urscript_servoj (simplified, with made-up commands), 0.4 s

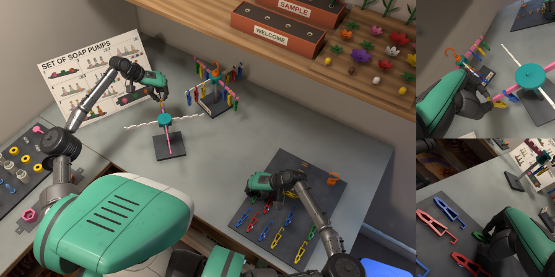R joints 92 67 -92 102 117 -58 -63, 478 -209 24, 0 0 -100, 7 100 0, 9, tips 15 30 124, 15 65 125, 6 43 74, -10 40 66, -21 40 59. L joints 95 42 -63 61 100 -75 -40, 669 239 189, 3 -4 -100, -56 82 -6, 0, tips 15 -36 124, 16 -58 125, 7 -45 62, -10 -43 56, -22 -41 51. Torso joints 179. Base. Camera -103 -246 1181, 54 20 -82, 35 -94 0
right: servoj([1.5978, 1.1725, -1.6110, 1.7837, 2.0346, -1.0160, -1.0926])
right: rq_move(230)
right: set_thumb([0.015, 0.030, 0.124])
right: set_index([0.015, 0.065, 0.125])
right: set_middle([0.006, 0.043, 0.074])
right: set_ring([-0.010, 0.040, 0.066])
right: set_little([-0.021, 0.040, 0.059])
left: servoj([1.6515, 0.7375, -1.0965, 1.0680, 1.7367, -1.3123, -0.6977])
left: rq_move(255)
left: set_thumb([0.015, -0.036, 0.124])
left: set_index([0.016, -0.058, 0.125])
left: set_middle([0.007, -0.045, 0.062])
left: set_ring([-0.010, -0.043, 0.056])
left: set_little([-0.022, -0.041, 0.051])
set_torso([0.179])
set_base([0.000, 0.000, 0.0000])

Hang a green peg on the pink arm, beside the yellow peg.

right: rq_move(246)
right: set_thumb([0.015, 0.034, 0.124])
right: set_index([0.015, 0.061, 0.125])
right: set_middle([0.006, 0.044, 0.074])
right: set_ring([-0.010, 0.041, 0.065])
left: servoj([1.6426, 0.7378, -1.0922, 1.0661, 1.7421, -1.3087, -0.7235])
left: rq_move(253)
left: set_thumb([0.016, -0.047, 0.120])
left: set_index([0.018, -0.046, 0.121])
left: set_little([-0.021, -0.041, 0.051])
set_base([0.000, 0.000, 0.0001])
